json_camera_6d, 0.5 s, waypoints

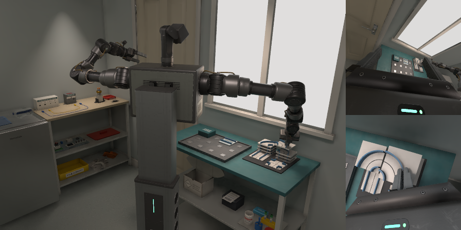R 728 183 1818, 16 62 77, 96 10 -27, 4. L -219 -393 1988, 84 22 49, 52 -15 -84, 110. Base. Camera 1690, 0 -95 -32
{"right": {"position": [0.728, 0.183, 1.818], "rotation": [0.242, -0.780, 0.577, 0.957, 0.095, -0.273], "gripper": 0.004}, "left": {"position": [-0.219, -0.393, 1.988], "rotation": [0.109, -0.965, 0.237, 0.524, -0.147, -0.839], "gripper": 0.110}, "base": [0.000, 0.000, 0.000]}

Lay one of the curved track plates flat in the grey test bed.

{"right": {"position": [0.558, 0.134, 1.876], "rotation": [0.242, -0.780, 0.577, 0.958, 0.096, -0.272], "gripper": 0.000}, "left": {"position": [-0.220, -0.393, 1.989], "rotation": [0.108, -0.966, 0.237, 0.524, -0.147, -0.839], "gripper": 0.110}, "base": [0.000, 0.000, 0.000]}
